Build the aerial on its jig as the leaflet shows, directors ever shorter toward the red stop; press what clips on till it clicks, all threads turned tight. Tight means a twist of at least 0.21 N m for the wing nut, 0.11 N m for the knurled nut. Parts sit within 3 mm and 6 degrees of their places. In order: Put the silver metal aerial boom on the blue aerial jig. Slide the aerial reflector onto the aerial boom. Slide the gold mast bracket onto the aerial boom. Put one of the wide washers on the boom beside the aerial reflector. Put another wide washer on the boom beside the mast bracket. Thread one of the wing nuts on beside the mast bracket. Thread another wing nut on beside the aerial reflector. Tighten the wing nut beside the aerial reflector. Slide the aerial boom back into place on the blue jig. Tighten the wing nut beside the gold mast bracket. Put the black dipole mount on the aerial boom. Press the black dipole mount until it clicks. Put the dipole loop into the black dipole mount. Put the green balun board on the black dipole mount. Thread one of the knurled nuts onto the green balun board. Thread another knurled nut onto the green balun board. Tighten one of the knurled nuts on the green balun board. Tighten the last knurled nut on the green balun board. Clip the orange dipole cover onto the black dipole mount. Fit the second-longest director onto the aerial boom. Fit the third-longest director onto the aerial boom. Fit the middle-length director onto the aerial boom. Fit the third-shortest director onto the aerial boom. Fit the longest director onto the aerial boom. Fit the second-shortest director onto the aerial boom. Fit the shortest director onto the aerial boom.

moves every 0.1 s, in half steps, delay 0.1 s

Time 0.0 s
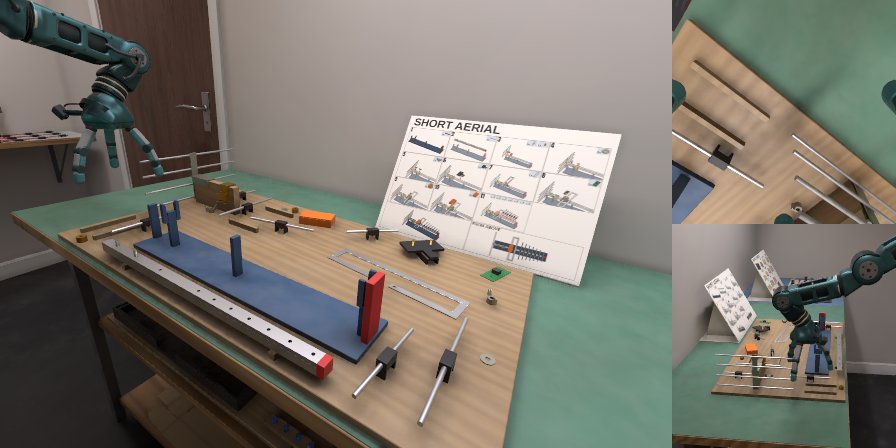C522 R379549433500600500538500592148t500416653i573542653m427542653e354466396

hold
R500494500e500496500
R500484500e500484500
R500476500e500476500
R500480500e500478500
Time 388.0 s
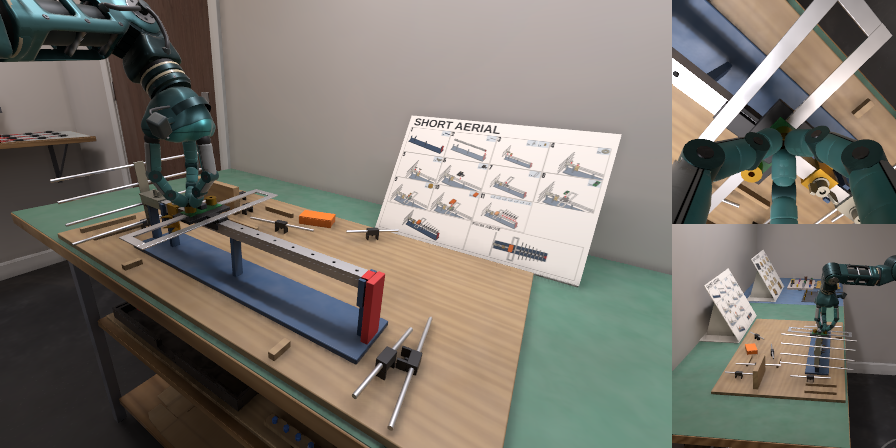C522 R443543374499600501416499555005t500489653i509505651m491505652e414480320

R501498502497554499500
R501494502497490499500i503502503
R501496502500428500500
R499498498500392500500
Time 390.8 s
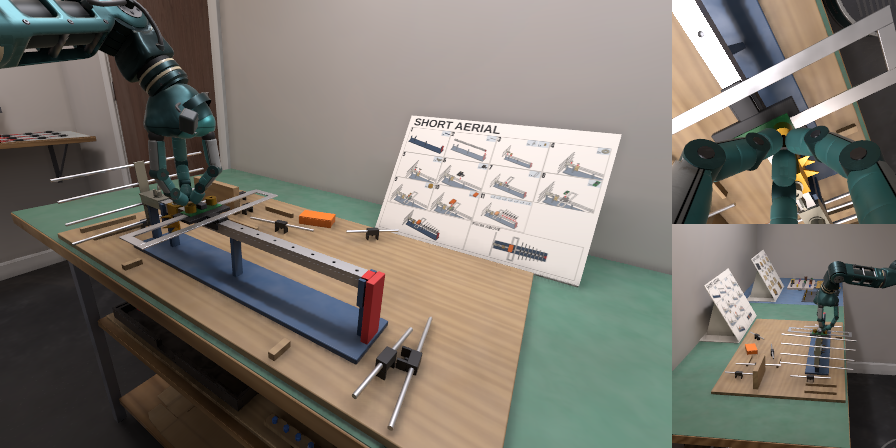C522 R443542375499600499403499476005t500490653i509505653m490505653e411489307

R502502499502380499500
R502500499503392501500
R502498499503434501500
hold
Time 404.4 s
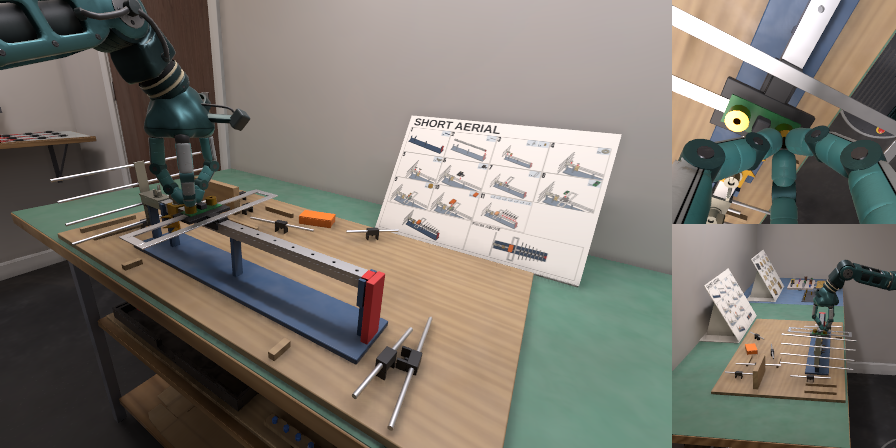C522 R443542375500600500444500417005t500489653i509505652m490506652e412493298

hold
hold
hold
R500508500
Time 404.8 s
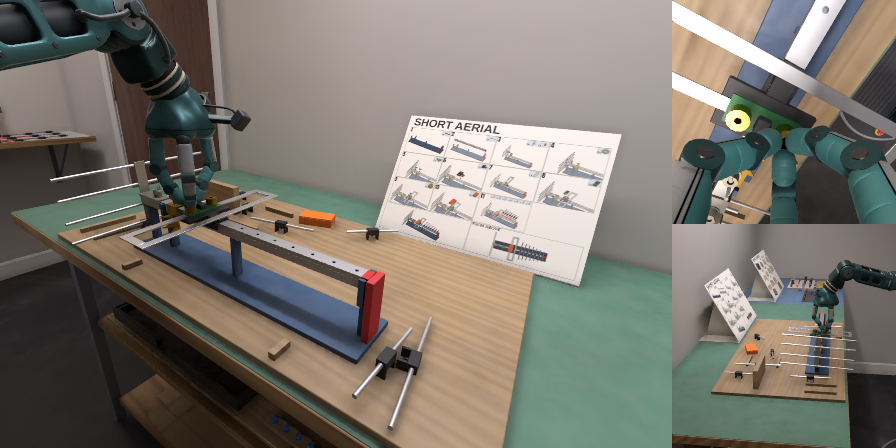C522 R443542375500600500444500417005t500489653i509505652m490506652e412493298

R500516500500508500500
R500514500500546500500
R498512501498588501500
R497512502498612501500i502501502m501499500
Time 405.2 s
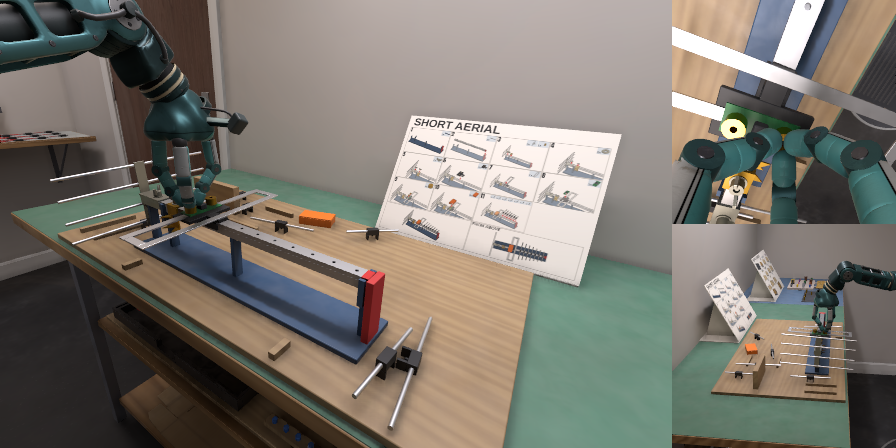C522 R443543374500600500428500430005t500489653i508505651m490506653e412493299

R497512502498622501500
R497512502500626500500
R499512503499626498500i502501502
R499512503497626499500
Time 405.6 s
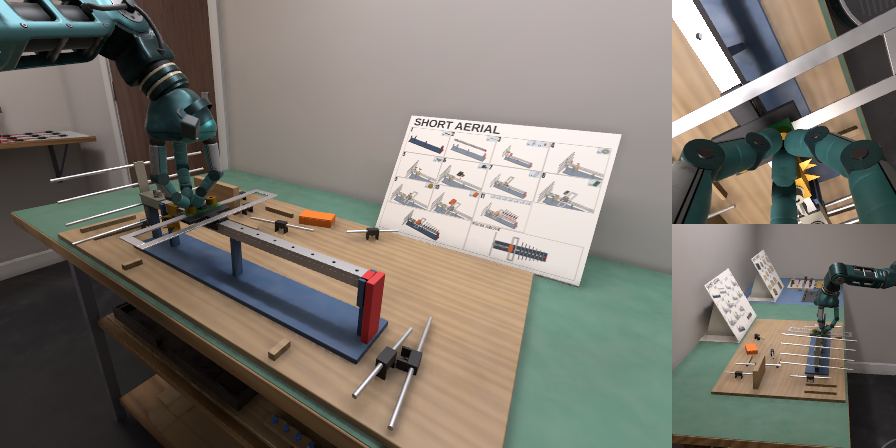C522 R443543374499600501400499509005t500489653i508505651m491505652e411487310

R499512503497624499500i503502503
R499504503497588499500
R501496502497536499500
R499494503498468501500
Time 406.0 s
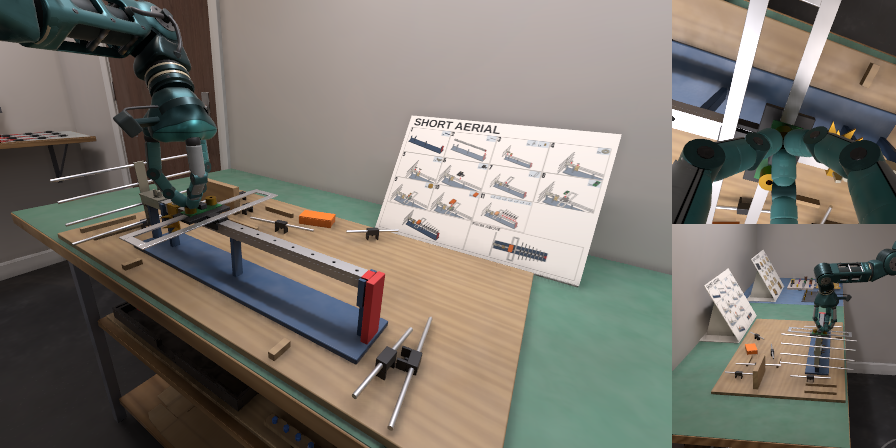C522 R443543375500600500431500572005t500489653i509505653m491505653e415476324

R498498501500414500500i503502502
R498498497500384500500i501500500
R499498494500376500500i499499499
R501498497500374500500
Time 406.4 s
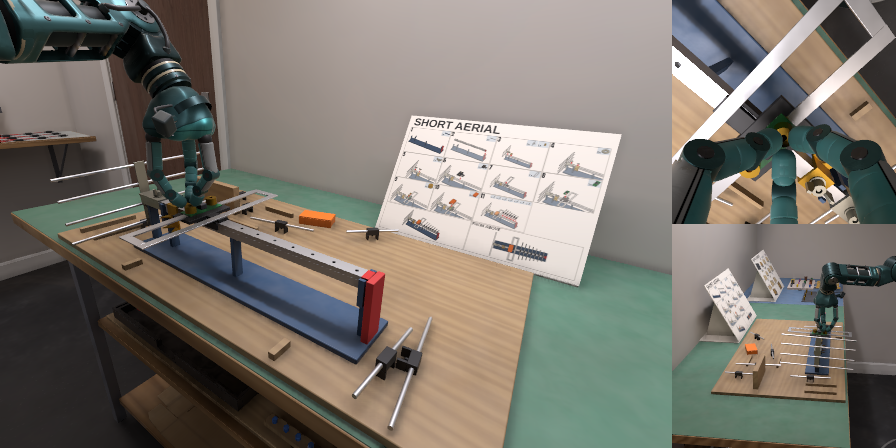C522 R443542375499600499400499508006t500489653i511506654m491505653e412486312

R502502499502376499500i499499499
R503502501502378499500
R502500499503382501500
R500504500503414501500
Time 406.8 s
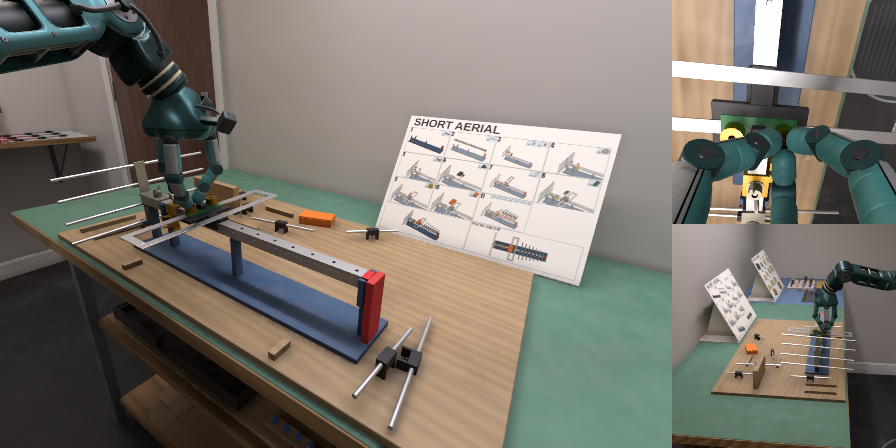C522 R443542375500600499423499436005t500489653i510506653m491505653e411491302

R500514500
R500516500500522500500
R500512500500576500500
R498512501498608501500
